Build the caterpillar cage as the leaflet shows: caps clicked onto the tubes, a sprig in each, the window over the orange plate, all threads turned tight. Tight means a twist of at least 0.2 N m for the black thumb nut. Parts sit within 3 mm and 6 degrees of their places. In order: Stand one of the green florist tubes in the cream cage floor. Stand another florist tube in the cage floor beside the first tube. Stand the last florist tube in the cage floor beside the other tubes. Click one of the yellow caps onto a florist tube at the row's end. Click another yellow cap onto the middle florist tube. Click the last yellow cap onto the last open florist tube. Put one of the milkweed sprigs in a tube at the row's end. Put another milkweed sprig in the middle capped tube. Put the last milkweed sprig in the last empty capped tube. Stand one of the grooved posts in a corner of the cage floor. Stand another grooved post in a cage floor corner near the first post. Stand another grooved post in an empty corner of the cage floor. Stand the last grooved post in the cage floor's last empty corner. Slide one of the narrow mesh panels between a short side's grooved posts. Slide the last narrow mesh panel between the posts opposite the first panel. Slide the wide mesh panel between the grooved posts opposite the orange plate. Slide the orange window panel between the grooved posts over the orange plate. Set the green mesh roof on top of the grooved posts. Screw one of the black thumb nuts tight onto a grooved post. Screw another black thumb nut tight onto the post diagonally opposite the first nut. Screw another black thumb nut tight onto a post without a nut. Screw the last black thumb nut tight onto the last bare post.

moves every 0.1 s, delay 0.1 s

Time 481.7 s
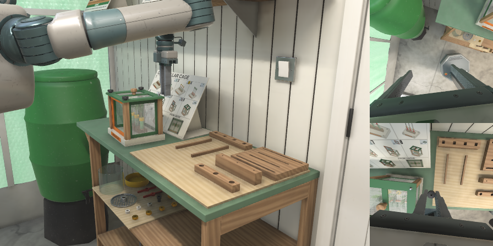C515 R478558583500600500560500420024e505483504 L306532623500600500586500449128e228493606

R485488538501464500500
R489497529501473500500
R493505520501480500500
R496507511
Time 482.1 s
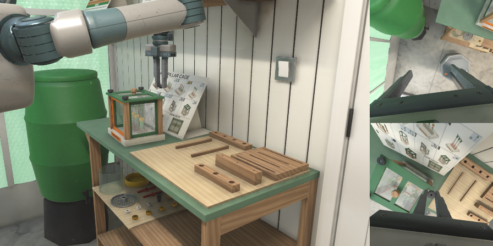C515 R473555596500600500586500449024e500483515 L306532623500600500586500449128e228493606

R499505504500494500500
hold
hold
R500499498
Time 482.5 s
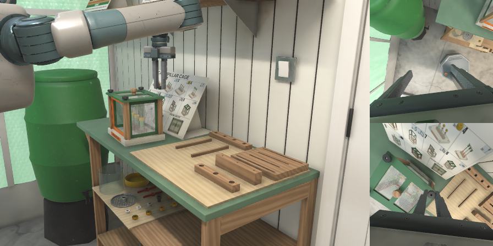C515 R473557598500600500590500456024e499484517 L306532623500600500586500449128e228493606

hold
hold
hold
R501499497
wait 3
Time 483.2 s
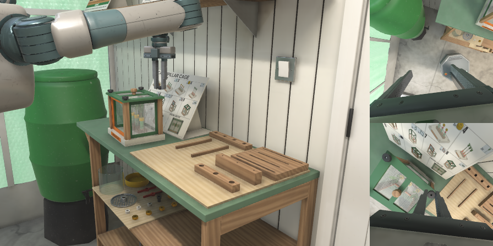C515 R473557597500600500590500456024e500484516 L306532623500600500586500449128e228493606

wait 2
R499500497
R499502495
R498503494
R498504493
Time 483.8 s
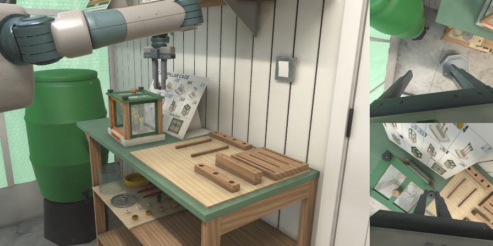C515 R472557597500600500590500456024e500484516 L306532623500600500586500449128e228493606

R498505493
R498505494
R498506495
R499505496
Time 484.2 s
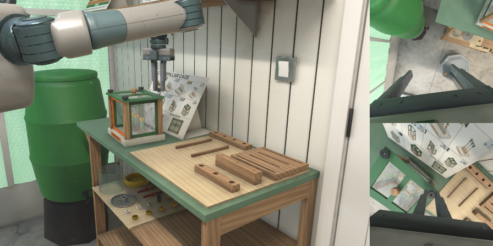C515 R472559595500600500590500456024e501485515 L306532623500600500586500449128e228493606

R500505497
R500505498
R500506499
R500506499
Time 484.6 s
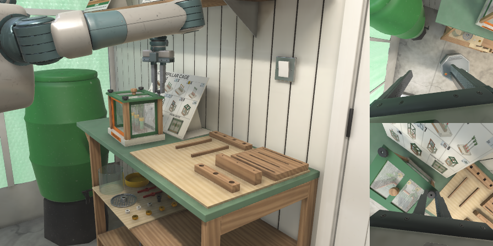C515 R471561595500600499590500456024e501486515 L306532623500600500586500449128e228493606

R500506499
R501504498
hold
hold
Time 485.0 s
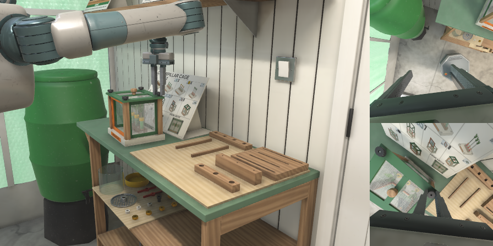C515 R472563595500600500590500456024e501487515 L306532623500600500586500449128e228493606

hold
hold
R500500498500523500500
R500500499500546500500e498494501
R500500499500565500500
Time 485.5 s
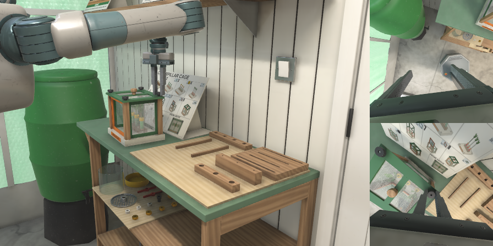C515 R472563595500600500585500447024e501487515 L306532623500600500586500449128e228493606

R500500499500571500500
R500500498500573500500
R500500498500574500500e498493501
R500500498500574500500
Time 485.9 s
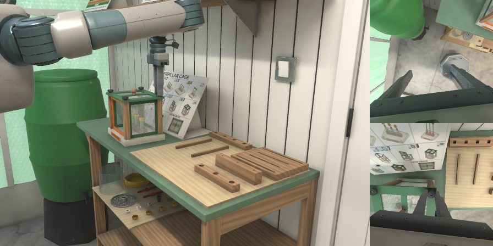C515 R471563595500600500523500403024e500484515 L306532623500600500586500449128e228493606

R500500499500574500500
R500500499500574500500e497493503
R500500499500574500500
R501499499500574500500
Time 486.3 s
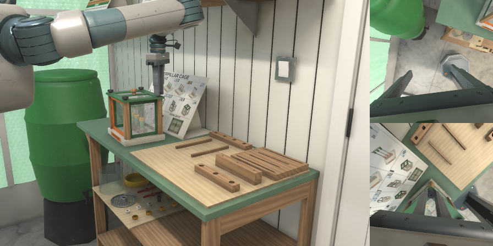C515 R471563595500600500444500417024e500481515 L306532623500600500586500449128e228493606

R501499499500574500500e496491503
R501499498500574500500
R501499498500574500500
R500499498500574500500e496489502
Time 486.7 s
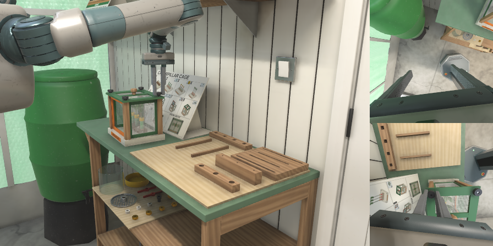C515 R471563595500600500401500485024e499478515 L306532623500600500586500449128e228493606

R500499498500574500500
R500499499500574499500
R500499499500574500500
R500499499500574500500e494488504
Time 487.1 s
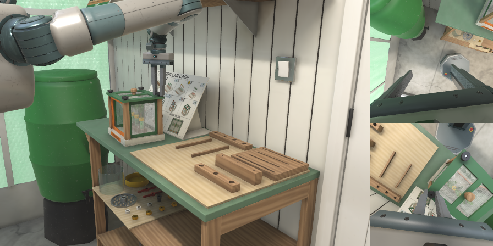C515 R471563595500600500422500563024e497475516 L306532623500600500586500449128e228493606

R500499499500574500500
R501499498500574500500
R501499498500574500500
R501499498500574500500e492486505
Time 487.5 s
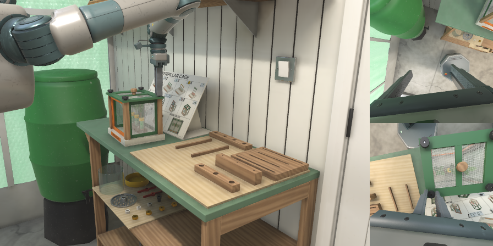C515 R471563595500600500493500600024e496471516 L306532623500600500586500449128e228493606

R500499498500570500500
R500499499500551500500
R500499499500529500500
hold
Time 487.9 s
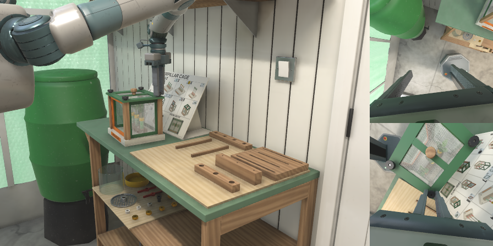C515 R471563595500600500560500580024e494466517 L306532623500600500586500449128e228493606

hold
hold
hold
R501499498500500500510
